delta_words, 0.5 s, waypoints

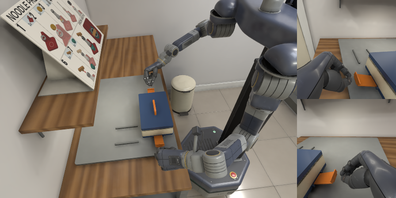R -25 671 779, -11 73 -67, -99 -13 2, 0, tips 15 42 124, 24 51 125, 7 50 126, -10 41 62, -22 40 56. L 18 665 353, -24 73 64, 97 13 22, 0, tips 15 -40 123, 17 -52 126, 6 -43 69, -10 -41 61, -22 -40 55. Base. Camera 1534, -4 72 70, 100 5 0

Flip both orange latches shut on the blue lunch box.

R right 3 down 27 near 22t500503499i499498500m500498499r500500499l501500499 L left 3 down 27 away 22 cw 1 open 1t500496499i501504499m500500500r500500500l500500500 B500500500
